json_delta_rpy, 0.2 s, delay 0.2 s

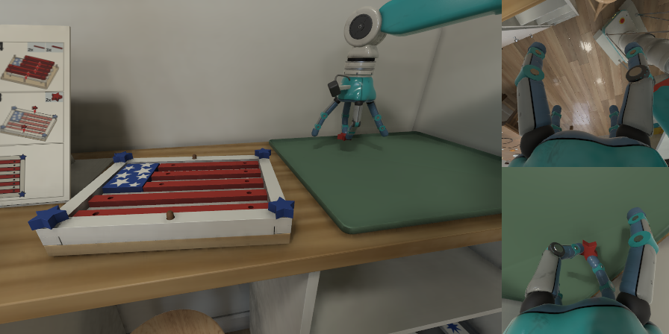R 421 -560 56, 1 -1 -100, 73 -69 1, 12, tips 0 -12 122, 75 0 122, 0 13 122, -83 0 119. L 332 248 203, 0 0 -100, 0 -100 0, 126, tips 0 73 123, 73 0 123, 0 -73 123, -73 0 123. Base. Head -38 24. Camera 150 -57 202, 72 -56 -41, -62 -79 0

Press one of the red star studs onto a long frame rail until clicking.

{"right": {"position": {"x": 18.8, "y": 42.6, "z": 2.5}, "rotation": {"roll": 0.3, "pitch": 0.5, "yaw": 9.6}, "grip": 0.00}}
